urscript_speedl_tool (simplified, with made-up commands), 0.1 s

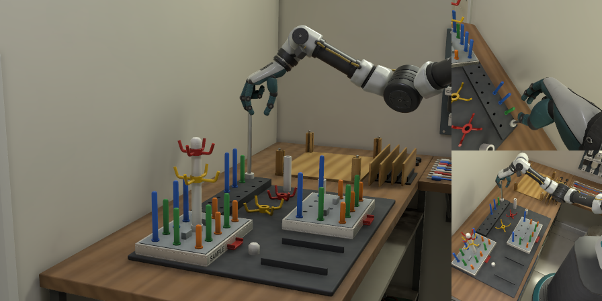R 92 294 1821, -7 100 -2, -100 -7 -7, 27, tips 15 26 125, 24 68 126, 6 68 125, -10 40 66, -21 39 59. Base. Camera 541, 0 22 98, 100 0 0

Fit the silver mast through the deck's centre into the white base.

speedl(in_tool([-0.169, 0.051, -0.011, 0.00, -0.05, 0.29]), a=5)
rq_move(184)
set_thumb([0.000, 0.000, 0.000])
set_index([0.000, 0.000, 0.000])
set_middle([0.000, 0.000, 0.000])
set_ring([0.000, 0.000, 0.000])
set_little([0.000, 0.000, 0.000])
set_base([0.000, 0.000, 0.00])
